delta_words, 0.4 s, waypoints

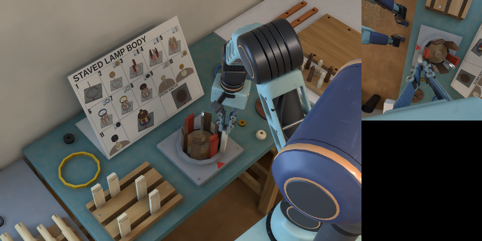R 144 1068 825, 0 100 1, -95 -1 31, 9. Base. Camera 2028, 1 78 62, 100 -1 0

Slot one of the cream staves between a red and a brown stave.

R left 19 down 2 away 6 tipaway 0 close 9
